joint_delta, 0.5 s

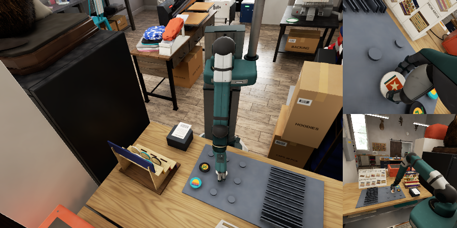R joints -3 55 99 -6 0, 639 42 909, -9 0 -100, 99 4 -9, 44, tips 15 18 125, 24 76 125, 6 76 125. Torso joints 782. Base. Camera 1194 41 1845, -69 -26 -68, -23 96 -13

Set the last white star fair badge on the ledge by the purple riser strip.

R500490532459499485t500511500i500492500m500497500 B500500500
